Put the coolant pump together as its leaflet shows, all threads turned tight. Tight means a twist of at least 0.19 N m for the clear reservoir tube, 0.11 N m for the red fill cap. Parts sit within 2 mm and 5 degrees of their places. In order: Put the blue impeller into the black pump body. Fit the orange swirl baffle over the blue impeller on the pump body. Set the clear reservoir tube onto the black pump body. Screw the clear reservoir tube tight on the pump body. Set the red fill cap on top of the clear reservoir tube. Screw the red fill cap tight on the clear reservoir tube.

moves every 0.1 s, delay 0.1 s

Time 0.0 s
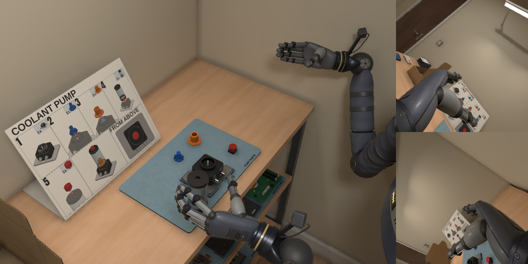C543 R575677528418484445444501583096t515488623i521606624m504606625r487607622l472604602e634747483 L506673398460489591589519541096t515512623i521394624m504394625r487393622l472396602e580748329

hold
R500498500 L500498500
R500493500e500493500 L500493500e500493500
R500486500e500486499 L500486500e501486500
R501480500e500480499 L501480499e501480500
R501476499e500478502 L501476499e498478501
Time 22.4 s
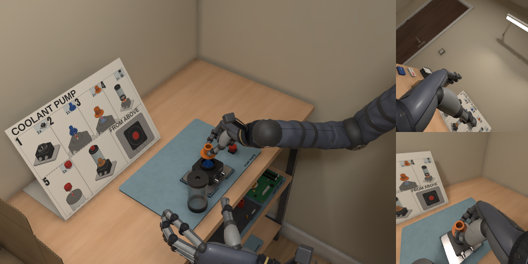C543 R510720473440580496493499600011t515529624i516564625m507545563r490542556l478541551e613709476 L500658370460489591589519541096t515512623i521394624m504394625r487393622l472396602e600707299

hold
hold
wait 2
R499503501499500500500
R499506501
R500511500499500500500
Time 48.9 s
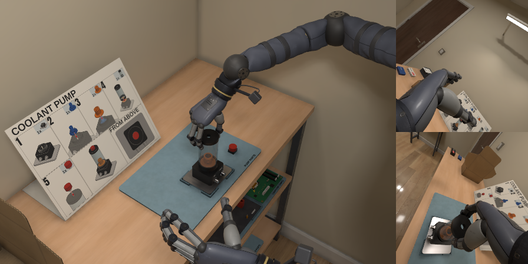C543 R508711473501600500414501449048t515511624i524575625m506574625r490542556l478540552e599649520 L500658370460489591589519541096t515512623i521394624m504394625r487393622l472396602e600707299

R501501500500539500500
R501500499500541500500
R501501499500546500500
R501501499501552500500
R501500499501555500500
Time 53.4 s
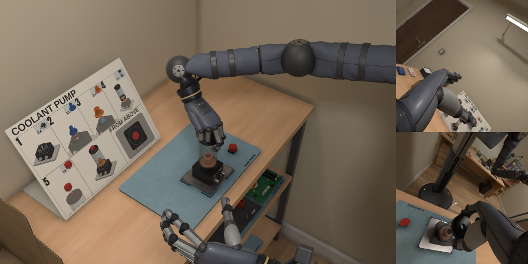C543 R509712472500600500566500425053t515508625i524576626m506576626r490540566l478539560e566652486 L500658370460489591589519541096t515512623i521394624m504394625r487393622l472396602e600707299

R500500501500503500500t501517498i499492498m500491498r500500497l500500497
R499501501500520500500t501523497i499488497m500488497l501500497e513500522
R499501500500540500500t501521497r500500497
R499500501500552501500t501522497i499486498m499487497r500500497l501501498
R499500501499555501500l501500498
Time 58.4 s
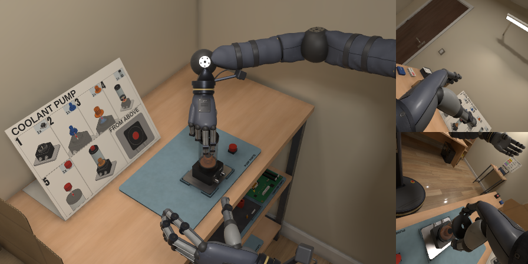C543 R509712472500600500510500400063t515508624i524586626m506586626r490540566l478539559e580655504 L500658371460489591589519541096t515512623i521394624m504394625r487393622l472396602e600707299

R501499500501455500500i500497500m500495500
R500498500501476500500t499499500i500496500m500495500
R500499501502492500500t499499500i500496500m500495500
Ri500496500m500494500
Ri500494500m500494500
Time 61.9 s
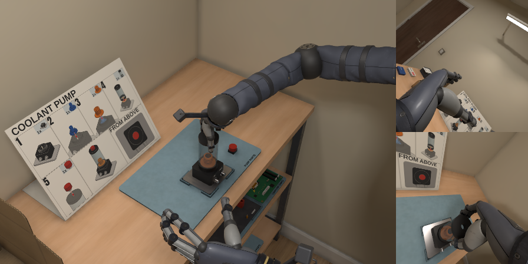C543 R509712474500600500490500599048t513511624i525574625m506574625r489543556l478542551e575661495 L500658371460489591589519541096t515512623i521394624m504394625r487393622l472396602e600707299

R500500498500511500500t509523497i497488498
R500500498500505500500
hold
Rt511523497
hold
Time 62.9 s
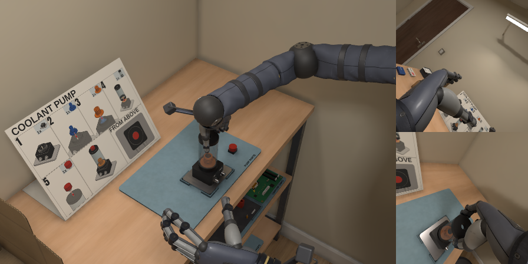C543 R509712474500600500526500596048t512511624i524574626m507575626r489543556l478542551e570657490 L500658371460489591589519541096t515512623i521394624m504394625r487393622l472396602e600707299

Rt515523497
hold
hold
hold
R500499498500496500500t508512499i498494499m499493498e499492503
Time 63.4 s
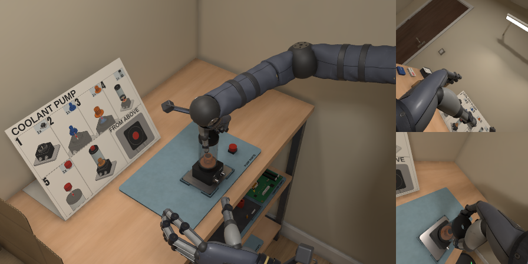C543 R509712474500600500530500595048t511511624i525574626m507575626r489543556l478542551e570656490 L500658371460489591589519541096t515512623i521394624m504394625r487393622l472396602e600707299

R500499498500490500500t499500500i500499500m500499500e500487507
R500499498500492500500t499498500i500501500m500501500
Rt499497500i500502500m501502500
R499500499t499497500i500503500m500503500
R499500499499497500500t500494500i500510500m500510500r500499502l500499501e500495502
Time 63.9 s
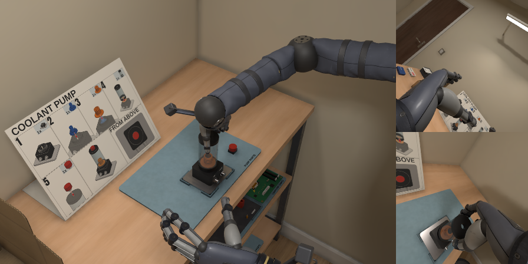C543 R509712473500600501520500598054t512509624i525578626m507578626r489543556l478542551e570653492 L500658371460489591589519541096t515512623i521394624m504394625r487393622l472396602e600707299

R499499500500478500500t502497500i499510499m500510499r501497504l501498504e506482515
R499499501500457500500t503501500i499506499r500499505l501499503
R501499501500447499500m500501499r500499503l501499505
R501499501500445500500i500499500r500500502l500500503
R500499500500445500500m500498500r500500502
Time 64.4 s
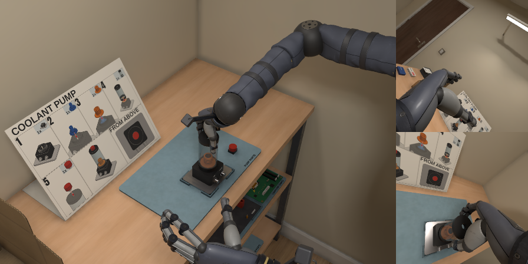C543 R509712473500600500459500591065t514507624i524587625m507587625r490541561l478540556e576647501 L500658370460489591589519541096t515512623i521394624m504394625r487393622l472396602e600707299

R500499499499445500500r500500502l500500502
R500499499499445500500r500500502e536490530
R500497499500448501500r500500502
R500483500500467501500r500500502
R500470502499487500500t501504500i500495500m500496500r500499503l501499501
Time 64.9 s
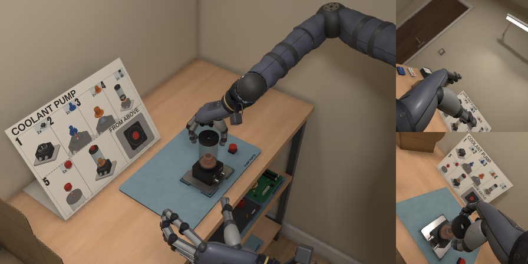C543 R509711473500600501403500525063t514507624i524586625m507586625r490541564l478540558e593642517 L500658370460489591589519541096t515512623i521394624m504394625r487393622l472396602e600707299

R505468507499493500500t501512500i500487500m500488500r500499502e515483510
R513477514500490500500t500512500m500488500e522486513
R517487519500486500500t500505500i499498500m500498500r500500499e528492515
R518496520499484500500i500498500m500498500r500501500e528497514
R516502519499483500500t500501500i500498500m500498500r500501500e526499512
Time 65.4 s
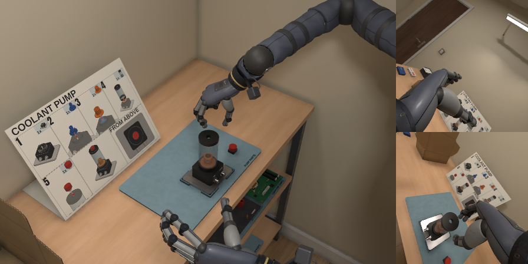C543 R513699477500600501400500501041t515518624i524575625m507575625r490540566l479539559e603636523 L500658370460489591589519541096t515512623i521394624m504394625r487393622l472396602e600707299

R515505517500483500500t501510498i500493499m499493498r500500498l500500498
R513507516500483500500t500502500i500499500m500499500r500499500l501500500
R513508515500483499500t500509499i499496500m500496500r500500499l500500499
R513509514500482499500t499497501i500502501m500502501r500500501l500500501
R512510513500482500500i500502500
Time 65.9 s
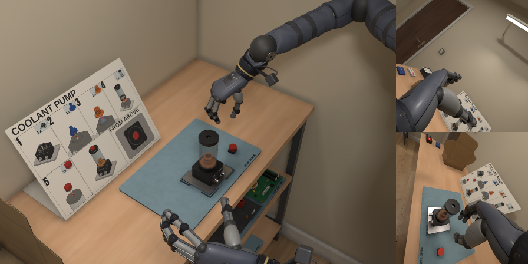C543 R522702487500600500405500467031t515525624i523570625m506571625r490540565l479539558e615636527 L500658370460489591589519541096t515512623i521394624m504394625r487393622l472396602e600707299

R511511513500482500500r500500501
R510511512500482500500t500498500
R510512512500482500500
R510513511500482500500
R510514511500482501500
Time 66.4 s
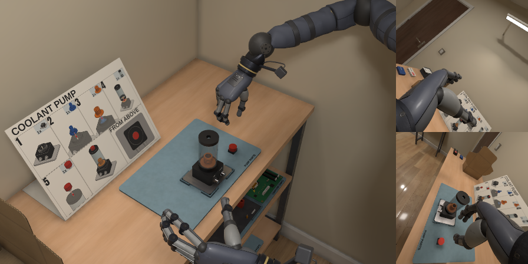C543 R528708494500600500421500439038t515520624i524573625m506573625r490540566l478539559e619639529 L500658370460489591589519541096t515512623i521394624m504394625r487393622l472396602e600707299

R509515510500482501500
R508516509500483500500e494506498
R508516508501483500500e493504498
R508518508501483500500
R507520508500483500500
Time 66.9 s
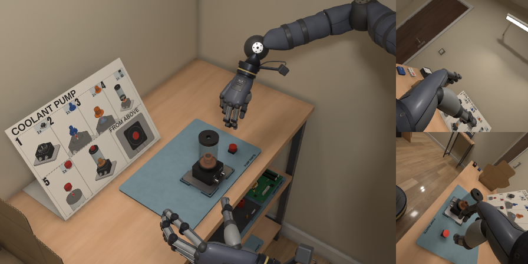C543 R532715498500600500442500419038t515520624i524573625m506573625r490540566l478539559e618643528 L500658371460489591589519541096t515512623i521394624m504394625r487393622l472396602e600707299

R506522507500483500500
R506525506500483500500
R505527505500485500500
R503526504500488500500
R502521502501493500500
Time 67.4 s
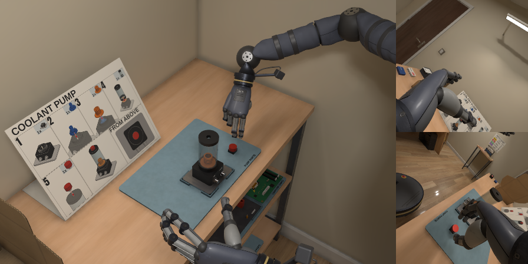C543 R535729502500600499471499404038t515520624i524573625m506573625r490540566l478539559e612650525 L500658370460489591589519541096t515512623i521394624m504394625r487393622l472396602e600707299

R501515501501497500500
R501508501
R500502500
R500500500500500500500
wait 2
R492506495
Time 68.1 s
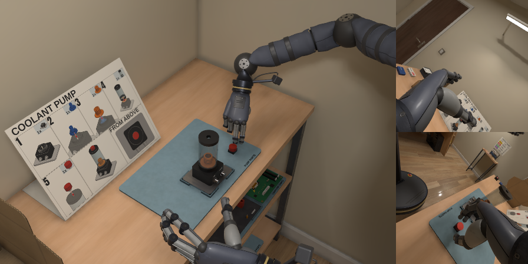C543 R536735503500600500475500403038t515520624i524573625m506573625r490540566l478539559e609654523 L500658370460489591589519541096t515512623i521394624m504394625r487393622l472396602e600707299

R485512490t500502500i500498500m500498500
R485516490t501505500
R490516495t500503500i500498500m500497500e486507491
R496514498t500505500i500496500m500495500
R499511500t500504500i500496500
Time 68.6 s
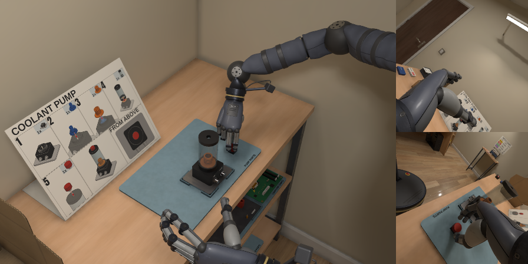C543 R530741499500600500475500403032t515524624i524571625m506571625r490540566l478539559e602657519 L500658370460489591589519541096t515512623i521394624m504394625r487393622l472396602e600707299

R501506500t500504500i500496500m500495500
R500502500t500504500i500496500m500495500
Rt500504500i500496500m500495500
Rt500499500i500496500m500498500
Rt500503499i500499499
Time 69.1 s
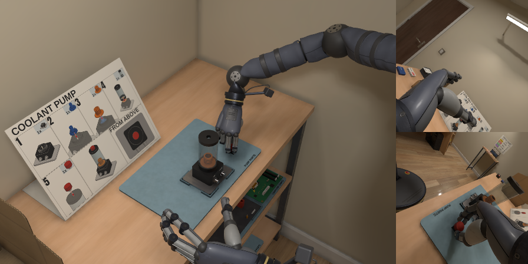C543 R530744499500600500475500403021t515528625i524565625m506564625r490540566l478539559e601659518 L500658370460489591589519541096t515512623i521394624m504394625r487393622l472396602e600707299

Rt501510497i499497499m500496498r500500498l501500499
Rt501517495i499495498m500494497r500500497l501500497
Rt501517495i499493498m500493497
Ri499492498m500492497r500500497l501500497
Rr500500497
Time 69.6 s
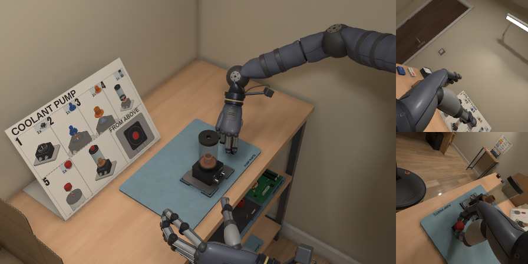C543 R530744499500600500475500403019t515530624i524565625m506563625r490540563l479539557e601659518 L500658371460489591589519541096t515512623i521394624m504394625r487393622l472396602e600707299

R500498500l500500498
R500493500r500500497l500500498
R500485500500499500500
R499473499500495500500r500501497l500501498
R498462497500491500500
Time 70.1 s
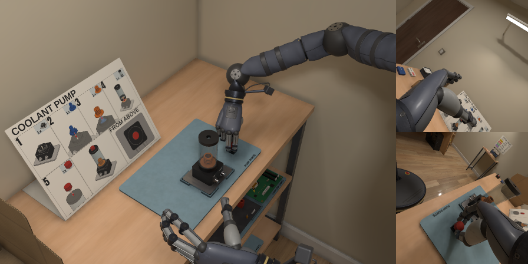C543 R530741500500600500476500403018t515530624i524565625m506563625r490540559l479539554e602657519 L500658371460489591589519541096t515512623i521394624m504394625r487393622l472396602e600707299

R497458496500487500500e493481502
R495460494500485500500r499501499l500501499e489481499
R493463491500483499500
R492465490500482499500
R490468488500482500500r500501499l500501499
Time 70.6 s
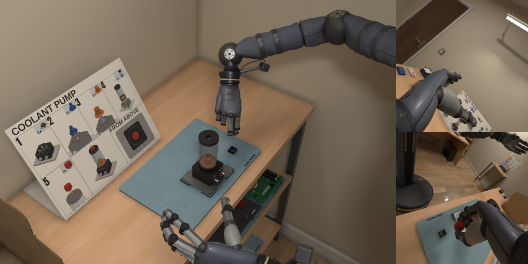C543 R528721497500600500499500400018t515530624i524565625m506563625r490541557l478541552e599649520 L500658370460489591589519541096t515512623i521394624m504394625r487393622l472396602e600707299

R489470486500482500500
R487472483500482499500
R485473481500482499500
R483477478500483500500e469489477
R481481476500483500500e468489472
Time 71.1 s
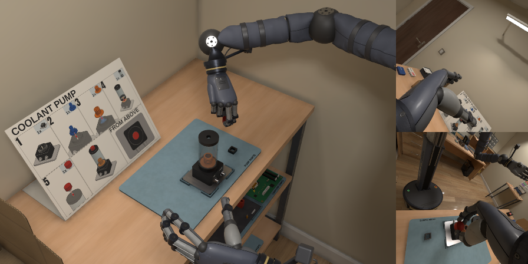C543 R522705489500600500532500405018t515530624i524565625m506563625r490542556l478542551e586644512 L500658371460489591589519541096t515512623i521394624m504394625r487393622l472396602e600707299

R479486474500485500500
R479492473500487500500
R481500477500490500500
R486505482500494500500
R492507490500497500500
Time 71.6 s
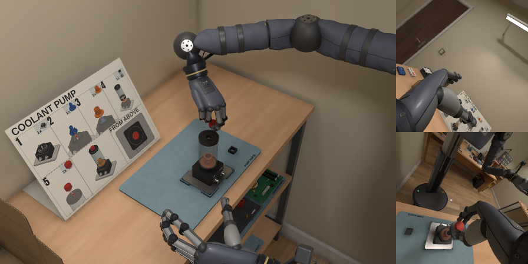C543 R512698477500600500554500416018t515530624i524564625m506563625r490542556l478542551e570641495 L500658370460489591589519541096t515512623i521394624m504394625r487393622l472396602e600706299

R496505496
R499503500
hold
hold
hold
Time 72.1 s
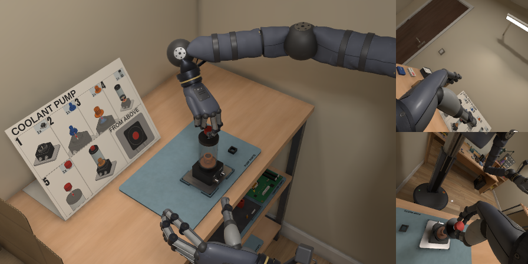C543 R508701473500600500558499418018t515530624i524564625m506563625r490542556l478542551e567643490 L500658371460489591589519541096t515512623i521394624m504394625r487393622l472396602e600706299

hold
R501502500
R501504500
R501505500501500500500
R501506499
R501506499
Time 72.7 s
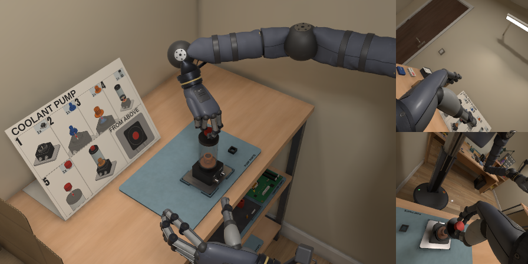C543 R509702473500600500557500418018t515530624i524564625m506563625r490542556l478542551e567643491 L500658370460489591589519541096t515512623i521394624m504394625r487393622l472396602e600706299

R500504500
R500502501
hold
hold
R500501501500521501500
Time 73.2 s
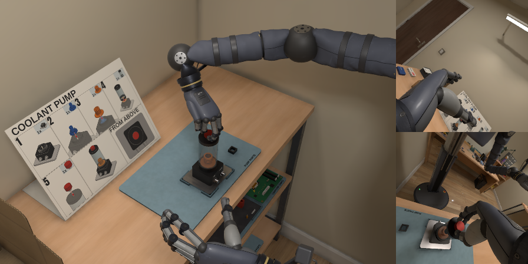C543 R509704473500600500558500418018t515530624i524564625m506563625r490542556l478542551e567644490 L500658370460489591589519541096t515512623i521394624m504394625r487393622l472396602e600706299

R501501501500543501500e533498548
R501501501499553501500
R501501501499554500500
R501500501500554500500e543492539
R501500500500553500500
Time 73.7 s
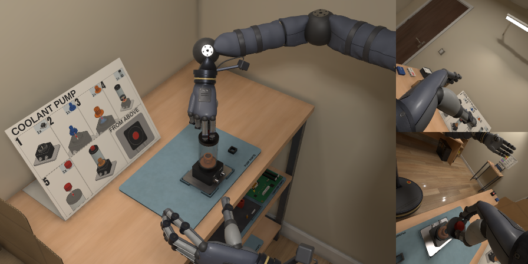C543 R509704473500600501483501401018t515531624i524564625m506563625r490542556l478542551e583644509 L500658371460489591589519541096t515512623i521394624m504394625r487393622l472396602e600707299

R501500500499547501500e529480522
R501500500499540501500
R500500500500536501500
R500500499500533500500e505474502
R500500499500530500500
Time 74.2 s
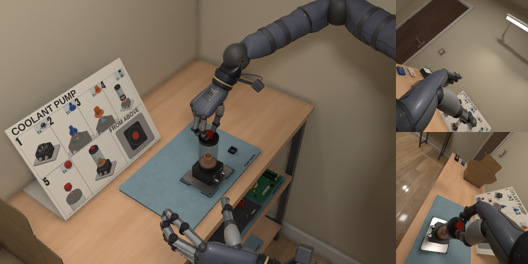C543 R509704473500600501423501437018t515530624i524564625m506563625r490542556l478542551e596634520 L500658370460489591589519541096t515512623i521394624m504394625r487393622l472396602e600707299

R500500499500529500500t503515496r500501500e497478496
R501500499500530500500
R501500499500532500500
R500500499500534500500
R500500499500537500500e488503493
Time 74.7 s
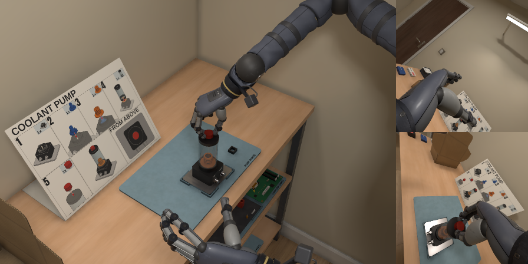C543 R509704473500600501400500493018t515530624i524564625m506563625r490543556l478542551e595625518 L500658371460489591589519541096t515512623i521394624m504394625r487393622l472396602e600707299

R500500499500544500500
R499500498500550500500e470503478
R499500499500553500500
R499500499500554500500e465505469
R499500499500554500500
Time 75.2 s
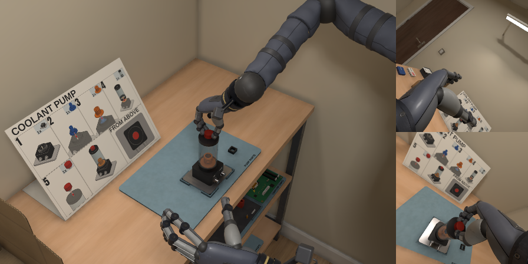C543 R509704473500600500429500570018t515530624i524564625m506563625r490543556l478542551e584627510 L500658370460489591589519541096t515512623i521394624m504394625r487393622l472396602e600707299

R499499499500554499500e468507464
R499499499500554499500
R499499499500549499500t502510497i499495499m500495498
R500499499500532499500t501502500i500499500m500499500
R500499499500515499500t500499500i500501500m500501500
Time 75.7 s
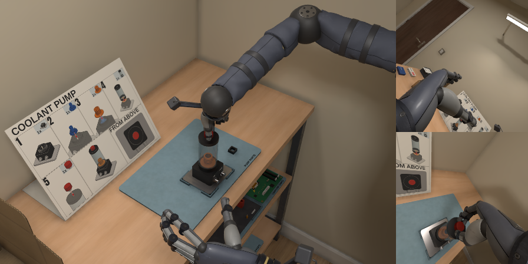C543 R509704473500600500512500599019t515530624i524564625m506564625r490543556l478542551e569632494 L500658370460489591589519541096t515512623i521394624m504394625r487393622l472396602e600707299

R500498500t500498500i500502500m500502500
R500498499499495500500t501497500i500504500m500503500
R500499500499474500500t501497500m500503500e510489515
R501500500500454500500i500501500
R502500501500446500500m500501499
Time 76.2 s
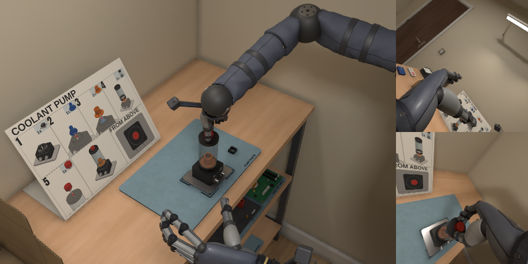C543 R509704472500600500494500600027t515526624i524568625m506568626r490543556l478542551e569632494 L500658370460489591589519541096t515512623i521394624m504394625r487393622l472396602e600707299

R502500500500445500500t500499500i500501500r500499502l500498504e530488534
R501500501500445500500i500501500m500501500r500498506l500499503
R501500500500445500500r500499504l501498505
R501500500499445500500l501500503e535497529
R500499501499448500500r500500502l500500503
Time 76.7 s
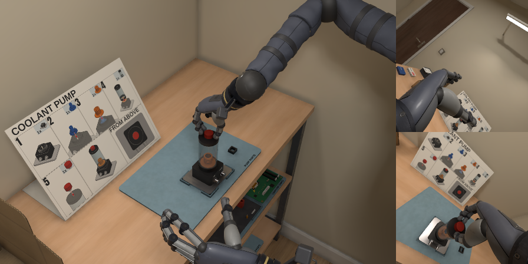C543 R509704472500600501412500547029t515525624i524569625m507569625r490541561l478540555e585627511 L500658370460489591589519541096t515512623i521394624m504394625r487393622l472396602e600707299

R500499501499456500500l500500502e521495514
R500500501499463500500r500500502e513491507
R499500501499467500500r500500502l500500501
R498500501500469500500r500500502l500500501
R499500501500471501500r500500502
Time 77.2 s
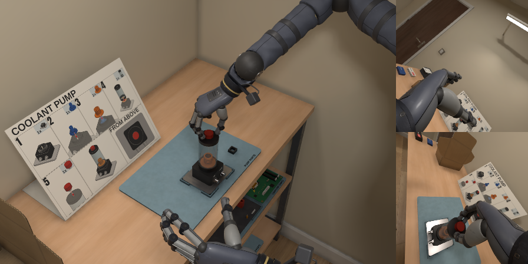C543 R510704473501600500403501475029t515525624i524569625m507569625r490541564l478540558e595623518 L500658370460489591589519541096t515512623i521394624m504394625r487393622l472396602e600707299

R500500501500472501500e505523506
R500500501500472500500r500499501l501499501e505533506
R500501501500468500500r500499501e499539501 Le499501501
R499500500500463500500e493541495
R500500500500459500500
